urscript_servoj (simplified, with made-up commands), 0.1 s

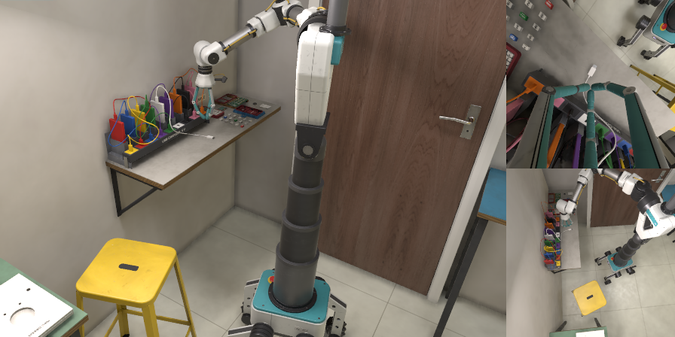R joints 91 66 -118 104 83 -64 -44, 511 -417 927, 0 0 -100, 11 99 0, 3, tips 0 -8 199, 7 4 199, -7 4 199. Torso joints 508. Base. Camera -104 1242 1737, 20 -83 -52, -97 -25 4
servoj([1.5814, 1.1440, -2.0607, 1.8189, 1.4453, -1.1092, -0.7610])
rq_move(250)
set_thumb([0.000, -0.008, 0.199])
set_index([0.007, 0.004, 0.199])
set_middle([-0.007, 0.004, 0.199])
set_torso([0.508])
set_base([0.000, 0.000, 0.0000])

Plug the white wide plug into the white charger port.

servoj([1.4850, 1.0805, -2.0680, 1.7197, 1.4182, -1.0112, -0.7677])
rq_move(237)
set_thumb([0.000, -0.012, 0.200])
set_index([0.011, 0.006, 0.199])
set_middle([-0.011, 0.006, 0.200])
